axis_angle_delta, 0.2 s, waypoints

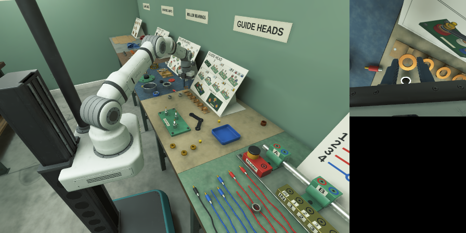R 540 538 55, 0 0 -100, 65 -76 0, 36. Base. Camera 222 -574 637, 15 79 -59, 97 -23 -6

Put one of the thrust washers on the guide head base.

position: -0.5 -0.5 4.4; rotation: -0.75 0.66 0.03 0.1; gripper: 2.5
